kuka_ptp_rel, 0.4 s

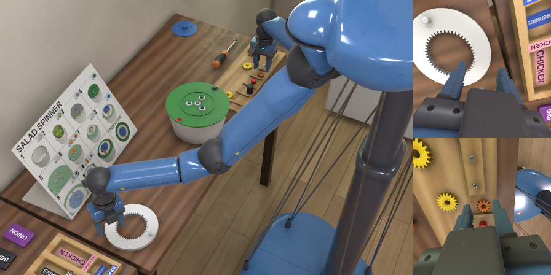R joints 24 4 92 0 -96 62, 426 -370 48, 0 0 -100, -100 -6 0, 38. L joints 36 30 56 0 -86 114, 509 521 56, 1 0 -100, 51 86 0, 56. Torso joints 832. Base. Camera -179 1187 1458, 32 -59 -74, -88 -48 0

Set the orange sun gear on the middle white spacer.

R: PTP_REL {A1 -0.37, A2 0.10, A3 -3.87, A4 -0.13, A5 3.83, A6 -11.17}
L: PTP_REL {A1 0.00, A2 0.02, A3 -0.05, A4 0.00, A5 0.02, A6 0.00}
